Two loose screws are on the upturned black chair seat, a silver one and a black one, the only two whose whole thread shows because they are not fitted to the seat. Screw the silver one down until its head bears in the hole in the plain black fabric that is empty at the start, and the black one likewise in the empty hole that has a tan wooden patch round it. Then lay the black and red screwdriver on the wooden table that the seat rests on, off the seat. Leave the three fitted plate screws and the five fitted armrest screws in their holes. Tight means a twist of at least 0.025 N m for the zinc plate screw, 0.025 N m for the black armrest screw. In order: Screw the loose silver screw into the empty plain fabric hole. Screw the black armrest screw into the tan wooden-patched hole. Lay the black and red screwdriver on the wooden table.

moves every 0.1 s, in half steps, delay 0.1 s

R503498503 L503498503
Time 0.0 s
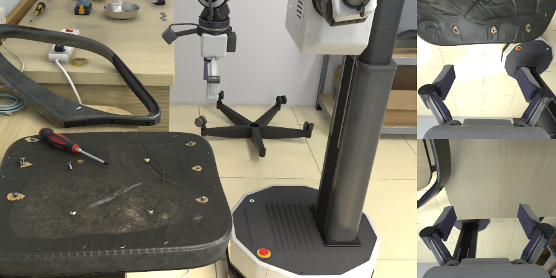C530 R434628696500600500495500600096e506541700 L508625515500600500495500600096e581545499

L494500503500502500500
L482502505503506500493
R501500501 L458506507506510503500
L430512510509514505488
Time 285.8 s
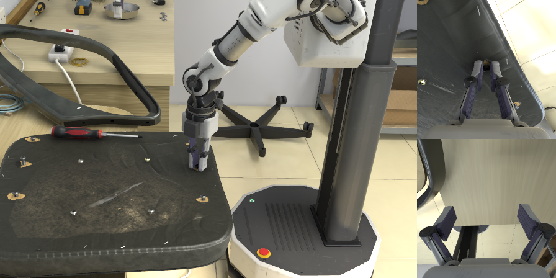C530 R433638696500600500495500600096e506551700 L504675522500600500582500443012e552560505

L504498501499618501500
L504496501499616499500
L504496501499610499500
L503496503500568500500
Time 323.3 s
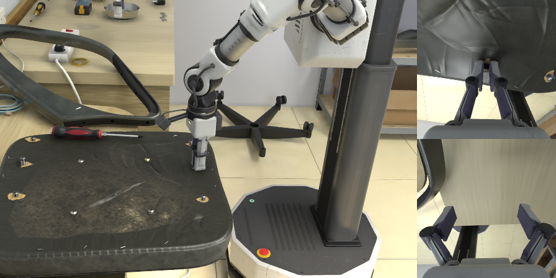C530 R434638696500600500495500600096e506551700 L504675522500600500479500598009e553560505

L501502501499612499500
L503502503500612500500
L503502503500612500500
L503500503500612500500
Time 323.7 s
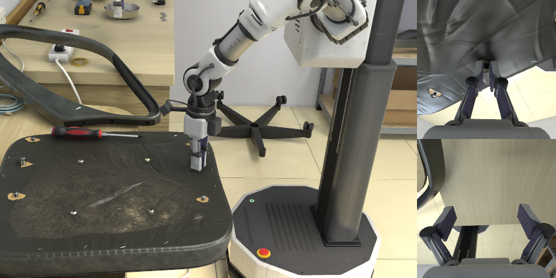C530 R434638696500600500495500600096e506551700 L504675522500600500557500582009e552560505

L503502503500610500500
L503502503500612500500
L503500503499614501500
L503500503500612500500
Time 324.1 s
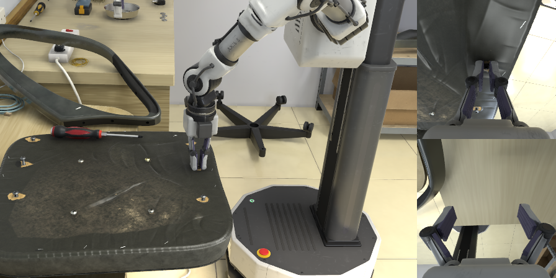C530 R434638696500600500495500600096e506551700 L504675522500600500599500514009e552560505

L503502503500612500500
L503502503500612500500
L503502503500614500500
L503502503500612500500
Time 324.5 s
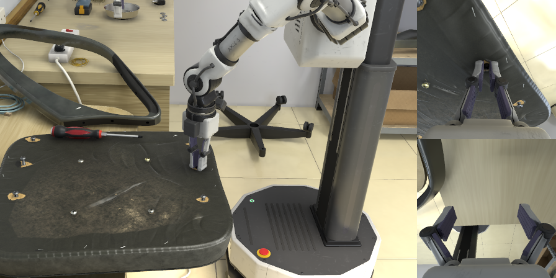C530 R434638696500600500495500600096e506551700 L504675522500600500578500437009e552560505

L503502503500612500500
L504502501500610500500
L504502501500610500500
L503502503500588500500
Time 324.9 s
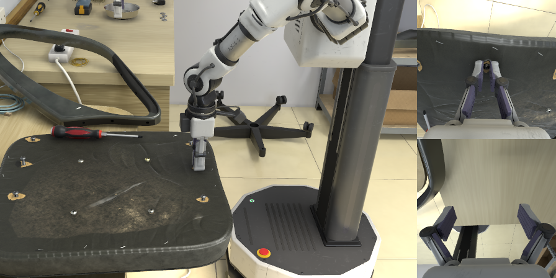C530 R434638696500600500495500600096e506551700 L504675522500600500507500400010e552560505

L501502501500546500500
hold
hold
L503500503500452500510
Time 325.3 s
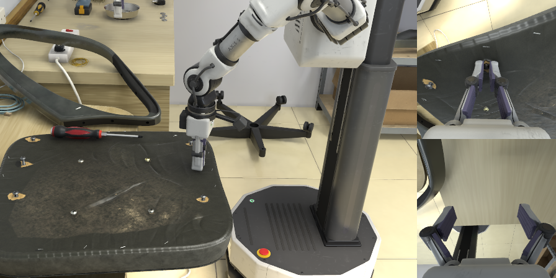C530 R434638696500600500495500600096e506551700 L504675522500600500478500403010e552560505

L503498503500402500500
L504498501500384500500
L504498501500384500500
L503498503500382500500
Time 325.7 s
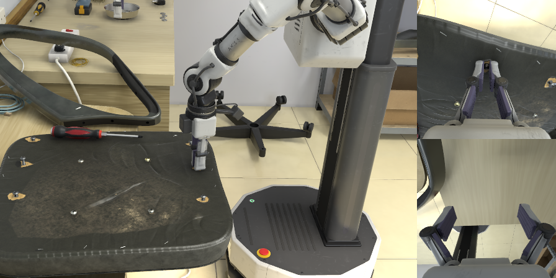C530 R434638696500600500495500600096e506551700 L504675522500600500544500410008e552560505

L501498501500382500500
L501498501500382500500
L503498503499380499500
L504498501499382499500
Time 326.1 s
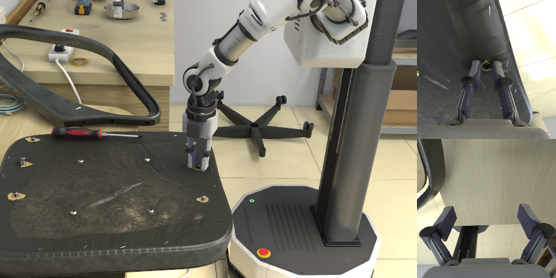C530 R434638696500600500495500600096e506551700 L504675522500600500598500478020e552560505

L504498501500384500500
L503498503499382501500
L503496503500382500500
L501496501500382500500
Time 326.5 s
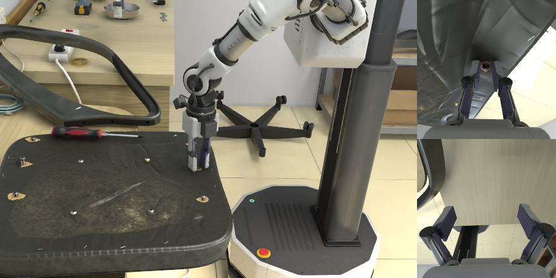C530 R434638696500600500495500600096e506551700 L504675522501600500579500561020e552560505

L501498501500382500500
L503498503500384500500
L504498501500382500500
L504498501500380500500
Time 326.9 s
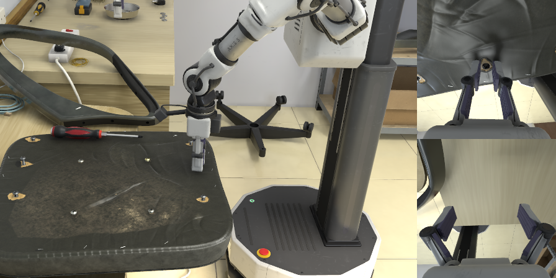C530 R434638696500600500495500600096e506551700 L504675522500600500503500600020e552560505

L501498501500382500500
L501498501500382500500
L503498503500382500500
L504498501500382500500
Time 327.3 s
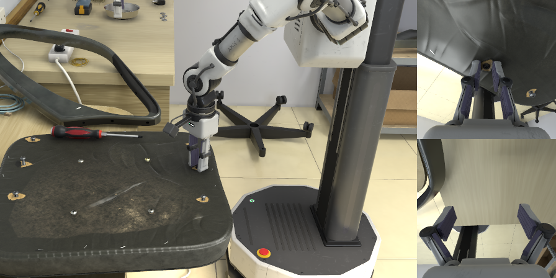C530 R434638696500600500495500600096e506551700 L504675522500600501424500566020e552560505

L504498501499382501500
L501498501499380501500
L501496501501384501500
L501496501501382501500
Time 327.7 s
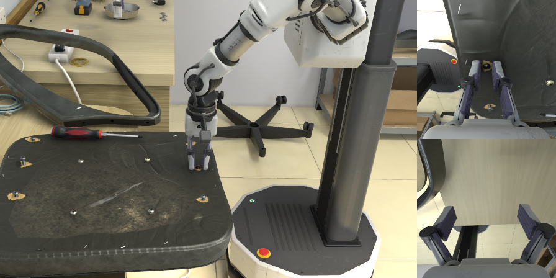C530 R434638696500600500495500600096e506551700 L504675522500600500401500483020e553560505

L503498503500390500500
L504502501500432500500
L503502503500476500500
L501500501
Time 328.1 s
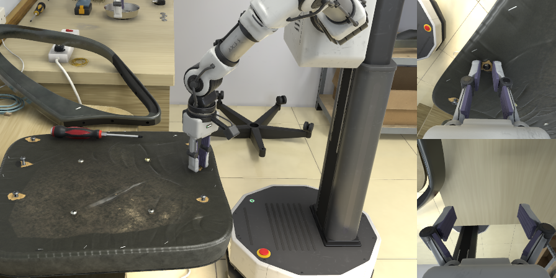C530 R434638696500600500495500600096e506551700 L504675522500600500431500428020e553561505

L501500501
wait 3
L501502501
L501502501499500501490
hold
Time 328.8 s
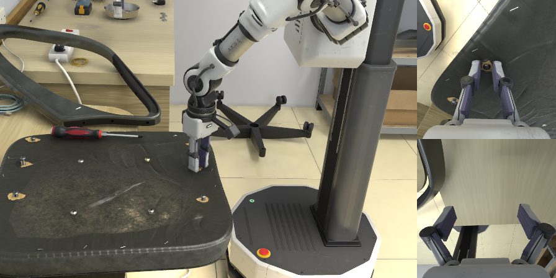C530 R434638696500600500495500600096e506551700 L504675522500600500431500427020e552561505

hold
L504504501500502500497
L504504501500526500500
L504502501500570500500
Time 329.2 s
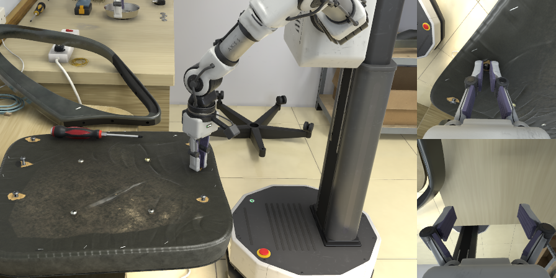C530 R434638696500600500495500600096e506551700 L504675522499600500431499427010e552560505

L503502503500600500500
L503504503500610500500
L504504501500612500496
L503504500500612500500
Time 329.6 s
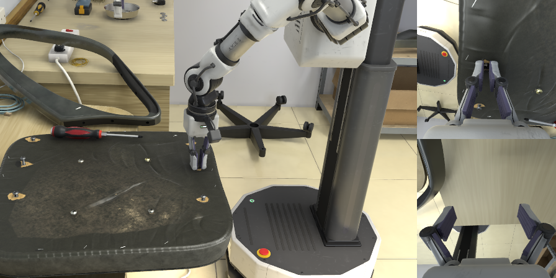C530 R434638696500600500495500600096e506551700 L504675522499600500402499482009e553561505

L503504500500612500500
L501504501499610499500
L501504501499612499503
L501498501500500500500
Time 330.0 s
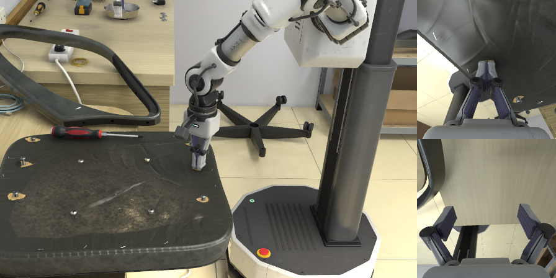C530 R434638696500600500495500600096e506551700 L504675522499600500420499560000e553561505

hold
hold
hold
hold
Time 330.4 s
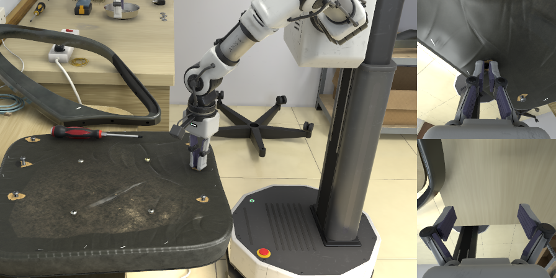C530 R433638696500600500495500600096e506551700 L504675522499600501420499559008e553561505

L503498503500494500512
L501498501500460500500
L503498500500424500500
L503498500500408500500
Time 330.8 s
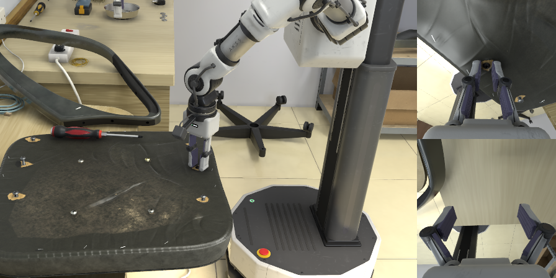C530 R434638696500600500495500600096e506551700 L504675522499600501413499549020e553561505

L503498503500404500500
L503498503499402501500
L503498503499404501500
L501498501500404500500
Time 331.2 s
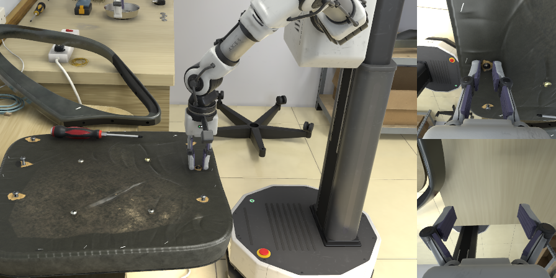C530 R434638696500600500495500600096e506551700 L504675522499600500402499480020e553560505

L503498500500408500500
L503500503500444500500
L503502503500480500500
hold
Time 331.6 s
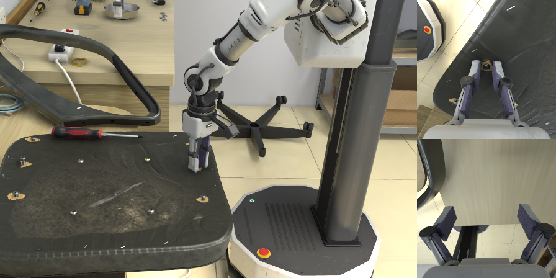C530 R434638696500600500495500600096e506551700 L504675522500600499430499428020e552560505

hold
hold
L501502501
L501502501499500501489
hold
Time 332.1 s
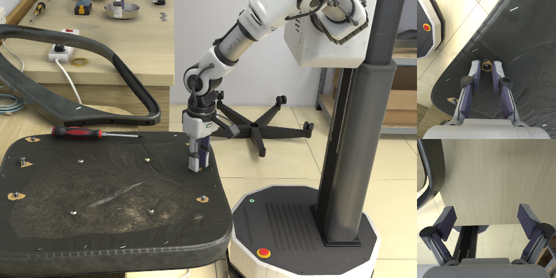C530 R434638696500600500495500600096e506551700 L504675522500600499431499427020e552560506

hold
hold
L504504501500508500500
L504504501500546500500
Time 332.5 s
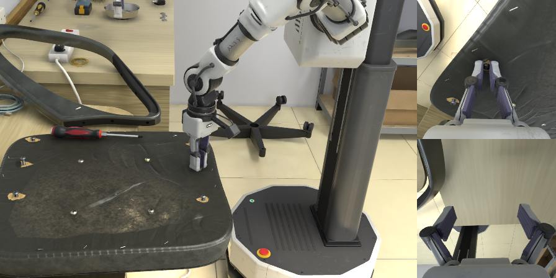C530 R434638696500600500495500600096e506551700 L504675522499600499431499427010e552560506

L504502501501588499500
L503502503501608499500
L503504503499612499500
L504504501499612499500
